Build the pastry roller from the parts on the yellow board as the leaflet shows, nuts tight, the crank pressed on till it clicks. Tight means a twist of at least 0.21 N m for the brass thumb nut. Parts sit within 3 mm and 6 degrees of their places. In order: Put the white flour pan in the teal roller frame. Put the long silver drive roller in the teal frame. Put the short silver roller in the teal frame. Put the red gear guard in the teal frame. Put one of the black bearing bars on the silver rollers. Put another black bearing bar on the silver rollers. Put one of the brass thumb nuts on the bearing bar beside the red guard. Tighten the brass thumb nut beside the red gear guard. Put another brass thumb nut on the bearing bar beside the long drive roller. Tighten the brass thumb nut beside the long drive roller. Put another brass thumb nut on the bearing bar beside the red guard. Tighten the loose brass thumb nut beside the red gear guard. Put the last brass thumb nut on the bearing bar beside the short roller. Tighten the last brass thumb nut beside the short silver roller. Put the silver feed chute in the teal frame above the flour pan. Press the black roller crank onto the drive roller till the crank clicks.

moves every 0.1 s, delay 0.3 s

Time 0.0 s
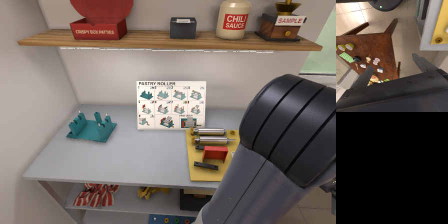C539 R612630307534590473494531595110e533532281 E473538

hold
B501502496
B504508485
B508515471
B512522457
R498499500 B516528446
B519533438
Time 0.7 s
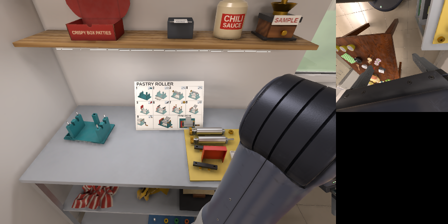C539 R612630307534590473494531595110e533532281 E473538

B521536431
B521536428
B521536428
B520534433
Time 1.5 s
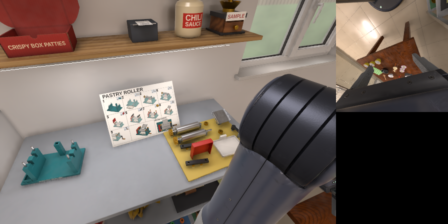C539 R612630307534590473494530595110e534532281 E473538

B503506489
hold
hold
hold
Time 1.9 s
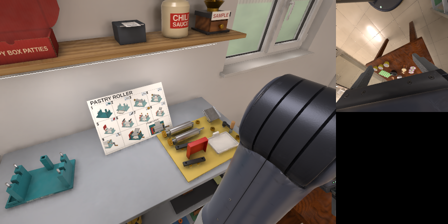C539 R612630307534590473494530595110e534532281 E473538

hold
E501500
E516505
E543514
E571524
E585528
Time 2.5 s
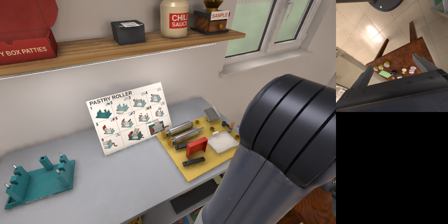C539 R612630307534590473494531595110e533532281 E474538

E576525
E549516
hold
hold
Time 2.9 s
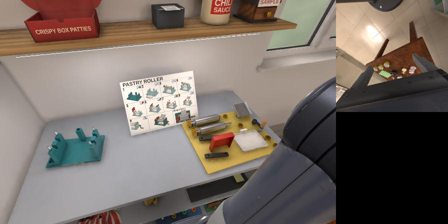C543 R628628277526590466517531594110e545530272 E488543

hold
hold
hold
hold
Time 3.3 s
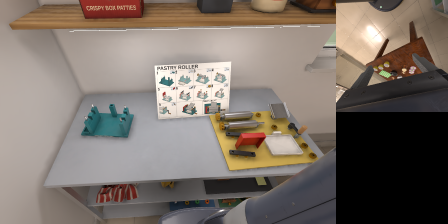C547 R635627255520590462533531589110e552529264 E497546

R504500507501502499460
R510501516503506498460
R516502527506509497460
R521502536507512496462
R523504544508514495500
R522506548509515495500
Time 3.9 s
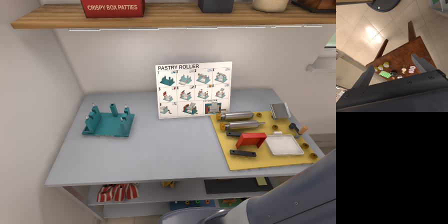C547 R638627260520591464539527588096e557530265 E497546

R519506549509515496500
R516507550509515497500
R514508551509515498500
R512509552509514498500
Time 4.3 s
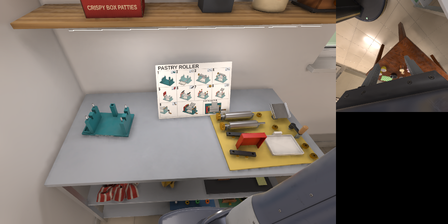C547 R647629279519594471559513580062e567534272 E497546

R508510552508514499500
R505511552508514499500
R503512552508514500500
R500512551507513500500
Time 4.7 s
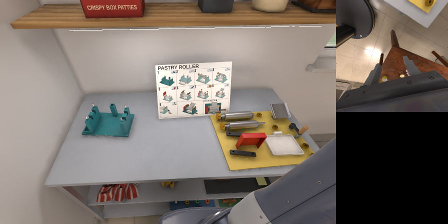C547 R653633302516596479575502566062e576541282 E497546

R497513551507513500500
R495515552507513501500
R493516550506513502500
R490516549506512502500
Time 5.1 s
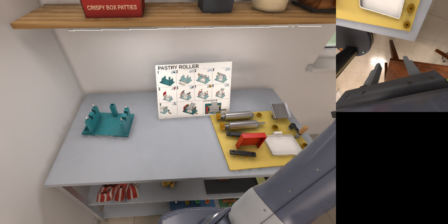C547 R655638325513598485588496548062e582548292 E497546

R487518548506512502500
R486520547506512503500
R484521545505512504500
R482523543504512504500
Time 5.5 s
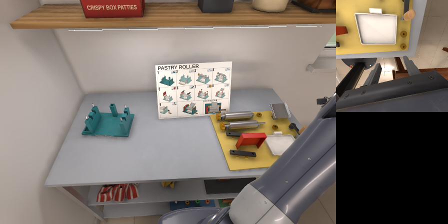C547 R651646347508599492595495529062e586557303 E497546

R481527539504510503500
R483528533503508502500
R488524521502506502500
R493519510
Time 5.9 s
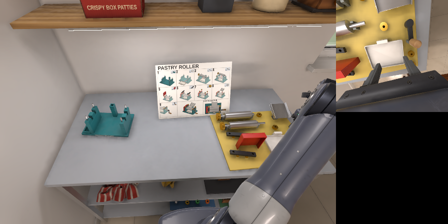C547 R645654365502600497599498513062e587565311 E497546

R497510502501501500500
hold
hold
hold
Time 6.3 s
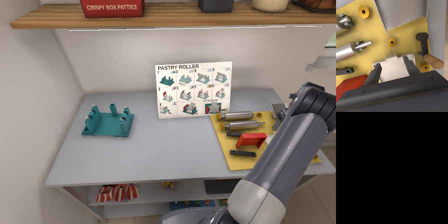C547 R640666375499600499600501504062e588573318 E497546

R499499499
R499498499
R499498498
hold
hold
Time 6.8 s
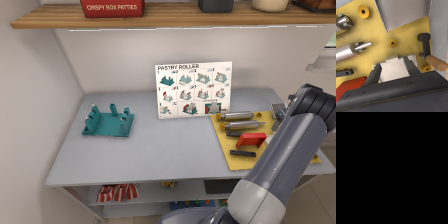C547 R640666375500600500600500504062e588573318 E497546

hold
R500507498
R500515498500501500500
R500517498
R499514499
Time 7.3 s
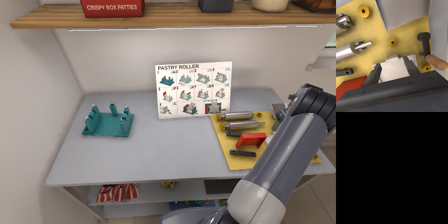C547 R640667374500600500600500504062e588573318 E497546

R499508499
hold
hold
R500499499500500500460
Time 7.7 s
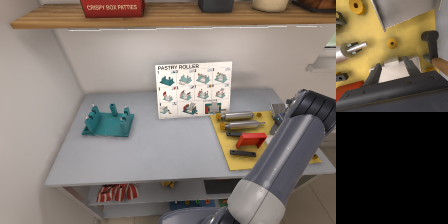C547 R640673374499600500600501503062e589576319 E497546

R500499499500500500460
R499499499500500500460
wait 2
R500500500501500500460
R500500500501500500460
R500499499500500500460
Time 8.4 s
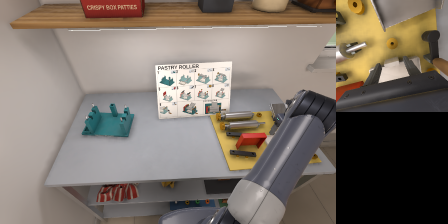C547 R640673374499600500600501503053e589576319 E497546

hold
hold
R499490499
R499478499
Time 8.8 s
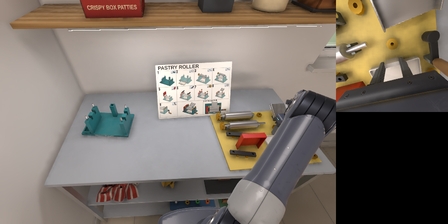C547 R640673374499600500600501503039e589576319 E497546

R499463499
R497454499
R491450498
R481453498
R467462497
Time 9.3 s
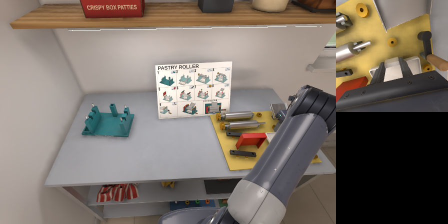C547 R640665374499600500600501503039e587572317 E497546

R456474496499499500500
R451482496500496500500
R451487496500492500500
R455490496500488499500
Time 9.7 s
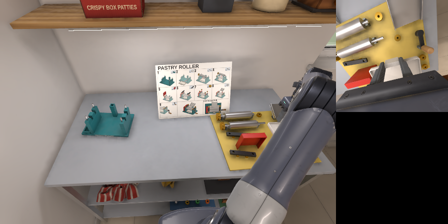C547 R629644373500600500600500503039e576556311 E497546

R459492496500484498500
R461493497500481498500
R463494497501481498500
R464495497501482498500
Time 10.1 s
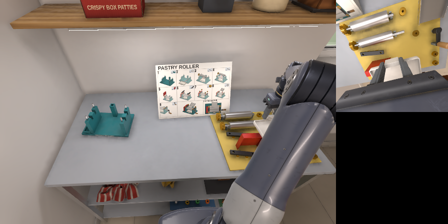C547 R609639372501600501598499517039e564546306 E497546

R463495497501481498500
R464495498501481498500
R465495498501482498500
R466495497501482498500
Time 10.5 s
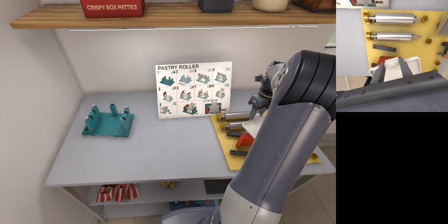C547 R592637371505600503589495545039e555540301 E497546

R466495497502481498500
R466496498502481499500
R467496498502482499500
R467496498502482499500
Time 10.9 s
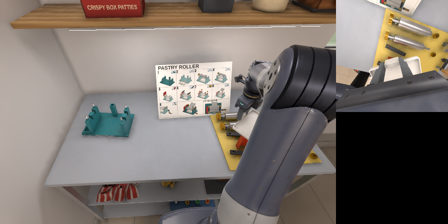C547 R577635371507600506572491568039e547536296 E497546

R466496498502481499500
R467496498502481499500
R468496498502481499500
R467496498503481499500
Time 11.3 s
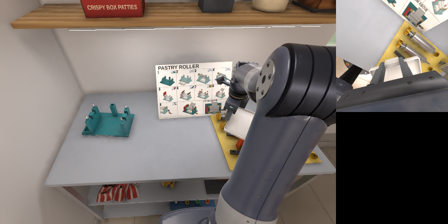C547 R562634370506599511550487586039e541533291 E497546

R467497498503482500500
R467496498502482500500
R468496499502481500500
R467496498503481500500
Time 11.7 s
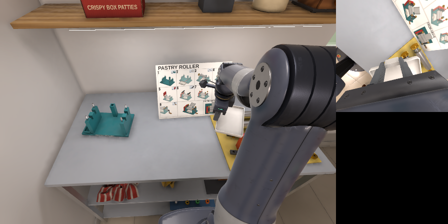C547 R549632370504599516527483595039e538532288 E497546

R467497497503481501500
R468497498502482501500
R468496499502482501500
R466496498503481501500
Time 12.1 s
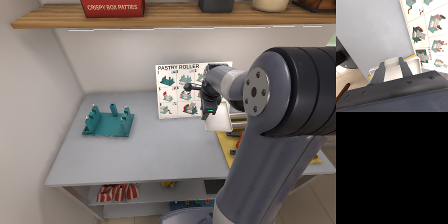C547 R533631369499598521495479598039e534531284 E497546

R466496497503481501500
R467496497502482501500
R466497498502481501500
R466497498502481502500
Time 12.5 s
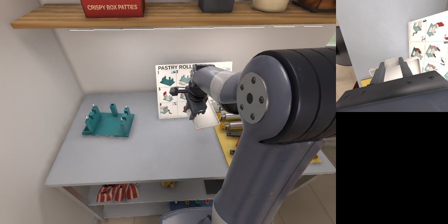C547 R518630369491597523468476592039e532530283 E497546

R466496497503481502500
R465496497503481502500
R465497497502482502500
R465497497501482502500
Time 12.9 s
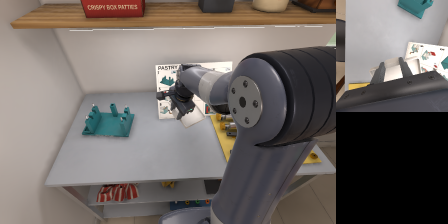C547 R503628368483596522444472578039e529531283 E497546

R464496496501481502500
R463496496502481503500
R463497496502482503500
R463497496501482503500
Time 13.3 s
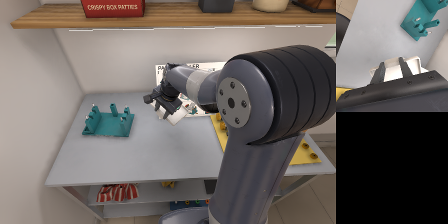C547 R487627367475595518425469558039e525532286 E497546

R462496496501481503500
R461496496501481503500
R459497495501482502500
R457497496501484502500
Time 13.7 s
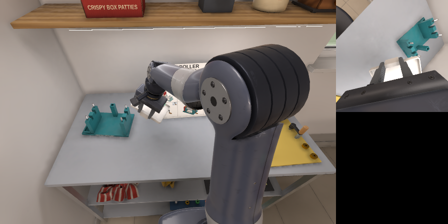C547 R470626365467594512413465534039e520534290 E497546

R453497496500487502500
R450498496500493502500
R448500497
R450504498
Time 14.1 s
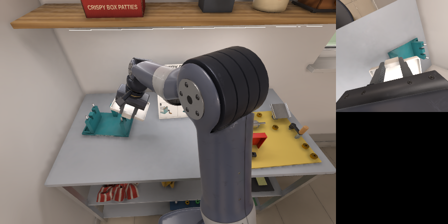C547 R451625364462593503408462510039e512538296 E497546

R455510499
R470520501
R484529504
R495528505
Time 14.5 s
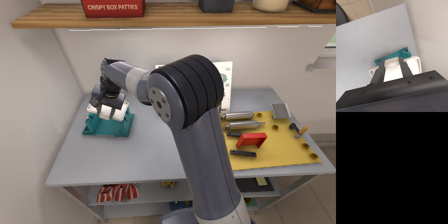C547 R429627363461592502408461506039e500545301 E497546

R500523504
R502512501
hold
hold
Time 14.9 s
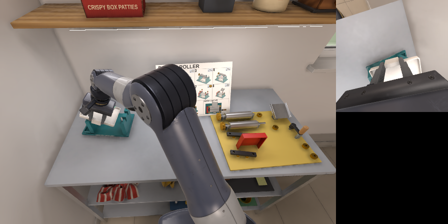C547 R422638365461592502408461506039e495550305 E497546

hold
R501499500
hold
R501503500
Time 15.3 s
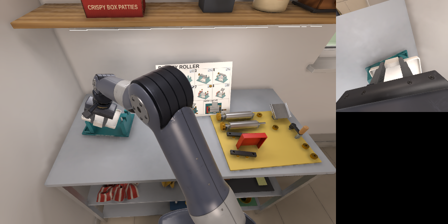C547 R422640365461592502408461507039e495551306 E497546

R500511502
R500520503500500499500
R500526502
R500528500
R501529500
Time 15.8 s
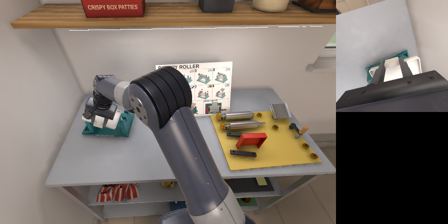C547 R422644366461592502408461507039e493553308 E497546

R501524501501500497500
R501518501500500492500
R500515501499500487500
R499516502499500484500
